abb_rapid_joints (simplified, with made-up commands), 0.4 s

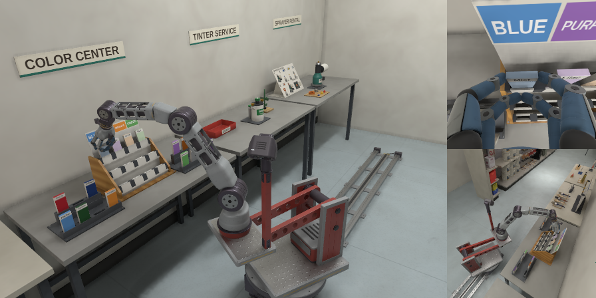R joints 39 25 66 -13 64 117, 823 -483 244, 21 -43 -88, -90 -44 0, 49, tips 19 -31 146, 18 34 146, -18 6 140, -18 -9 141. Torso joints 140. Base. Camera 873 1214 903, -36 -84 -41, -91 42 -6
MoveAbsJ [39.5,24.9,65.6,-12.6,63.9,117.3], v10, fine, tool0;
g_MoveTo 48.6;
Set_thumb [18.6,-30.9,145.9];
Set_index [18.4,33.7,146.5];
Set_middle [-18.4,6.1,140.3];
Set_ring [-18.4,-8.6,140.7];
Set_torso [140.4];
Set_base [0.0,0.0,0.0];

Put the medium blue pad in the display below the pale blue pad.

MoveAbsJ [37.4,21.1,63.6,-13.0,69.9,118.1], v200, fine, tool0;
g_MoveTo 61.6;
Set_thumb [18.6,-38.0,146.7];
Set_index [18.4,39.1,146.7];
Set_middle [-18.4,32.7,146.0];
Set_ring [-18.4,-33.1,146.5];
